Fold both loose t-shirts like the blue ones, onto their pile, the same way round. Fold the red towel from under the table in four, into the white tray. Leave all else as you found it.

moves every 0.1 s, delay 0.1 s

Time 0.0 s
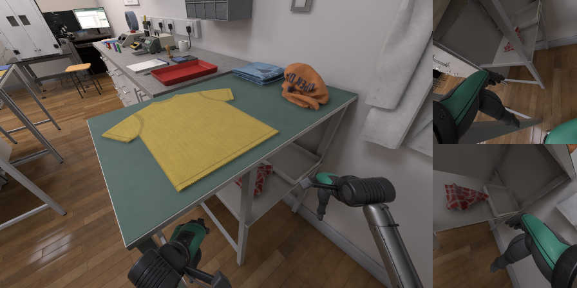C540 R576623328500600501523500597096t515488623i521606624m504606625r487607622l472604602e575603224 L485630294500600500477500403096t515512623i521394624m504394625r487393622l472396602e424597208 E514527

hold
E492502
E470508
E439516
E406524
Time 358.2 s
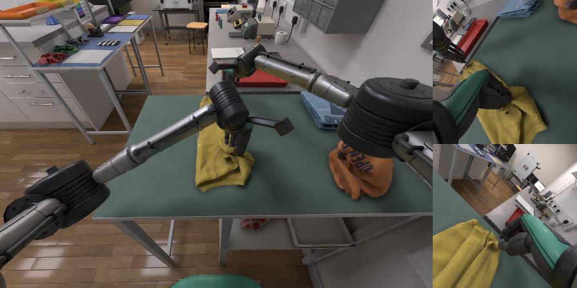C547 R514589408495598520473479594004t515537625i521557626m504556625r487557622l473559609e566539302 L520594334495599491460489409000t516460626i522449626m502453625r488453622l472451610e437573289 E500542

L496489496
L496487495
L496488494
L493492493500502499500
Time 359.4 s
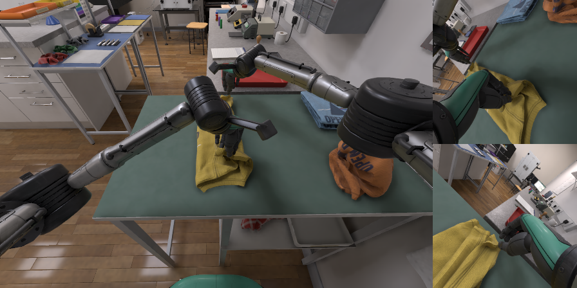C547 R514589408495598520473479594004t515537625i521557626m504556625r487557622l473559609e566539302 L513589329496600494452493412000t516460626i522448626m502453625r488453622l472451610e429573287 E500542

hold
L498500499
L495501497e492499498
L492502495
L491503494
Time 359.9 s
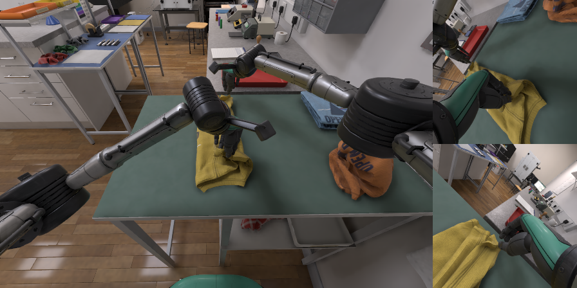C547 R514589408495598520473479594004t515537625i521557626m504556625r487557622l473559609e566539302 L512589328496600494452493412000t516460626i522448626m502453625r488453622l472451610e427573286 E500542

L491503494
L492502495
L492503495
L491506496
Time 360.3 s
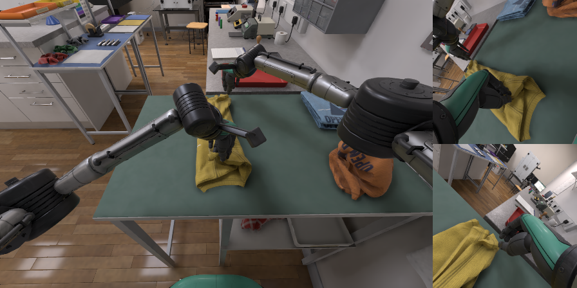C547 R514589408495598520473479594004t515537625i521557626m504556625r487557622l473559609e566539302 L508590326496600494452493412000t516460626i522448626m502453625r488453622l472451610e423574284 E500542

L491507497
L491508498
L493507498
L496503498
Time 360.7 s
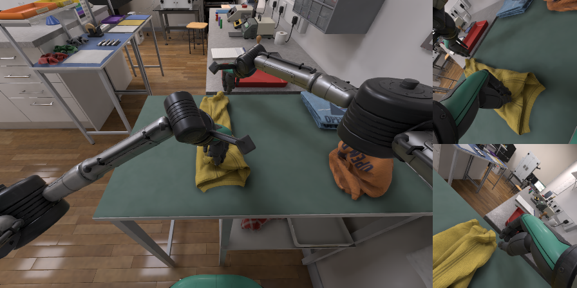C547 R514589408495598520473479594004t515537625i521557626m504556625r487557622l473559609e566539302 L504594324496600494452492412000t516460626i522448626m502453625r488453622l472451610e418575281 E500542

hold
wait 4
L500500500
hold
R499499498500498500500t500497500i500503500m500503500r500503500l500503500
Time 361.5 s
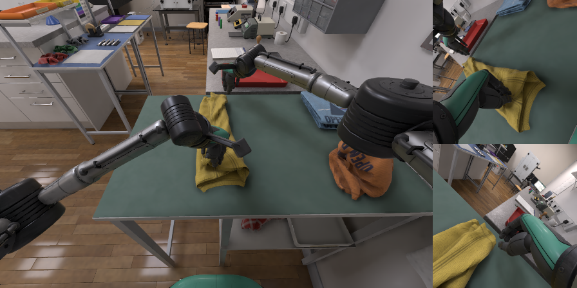C547 R514589408495598520473479594004t515537625i521557626m504556625r487557622l473559609e566539302 L503594324496600494452492412000t516460626i522448626m502453625r488453622l472451610e418575280 E500542

R494498493499493498500t500492500i500508500m500509500r500508500l500507500
R490498488497488497500t500490500i500510500m500511500r500510500l501507500
R488497486497485496500m500508500r500508500l500507500
R488497485497485496500l500505500
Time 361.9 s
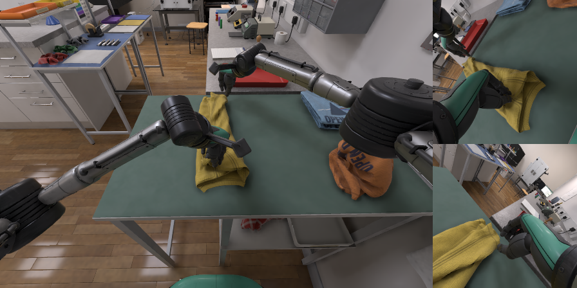C547 R511588405495598517460483590021t515529625i521565626m504566625r487565622l473566609e567539302 L503594324496600494452492412000t516460626i522448626m502453625r488453622l472451610e418575280 E500542

R488497485497485496500
R488498486497485496500
R489501490497486496500
R492505493498487496500
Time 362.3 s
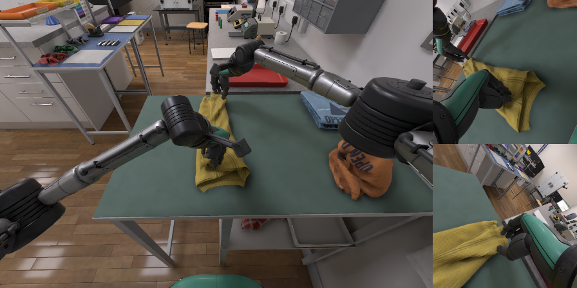C547 R506587398499599512440489579025t515527625i521567626m504567625r487568622l473570609e567539302 L503594324496600494452492412000t516460626i522448626m502453625r488453622l472451610e418575280 E500542

R494506493498487496500
R494506493499487495500
R493506493499488495500
R494506494499489496500
